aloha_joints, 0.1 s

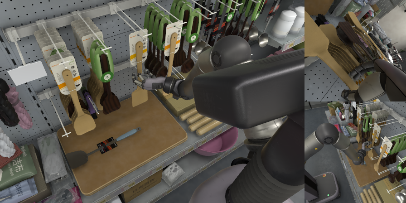R joints 129 5 -5 106 -46 75 -73, 616 -111 405, 100 0 0, 0 100 0, 34, tips 12 16 105, 20 63 105, 6 63 105, -9 34 55. Torso joints 722. Camera 36 216 1014, 54 -36 -76, -53 -85 2
[2.249, 0.090, -0.091, 1.857, -0.809, 1.309, -1.281, 0.42, 0.012, 0.016, 0.105, 0.020, 0.063, 0.105, 0.006, 0.063, 0.105, -0.009, 0.034, 0.055, 0.722]

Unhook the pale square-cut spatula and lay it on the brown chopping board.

[2.245, 0.089, -0.090, 1.848, -0.809, 1.305, -1.277, 0.41, 0.012, 0.016, 0.105, 0.020, 0.063, 0.105, 0.006, 0.063, 0.105, -0.009, 0.034, 0.054, 0.722]
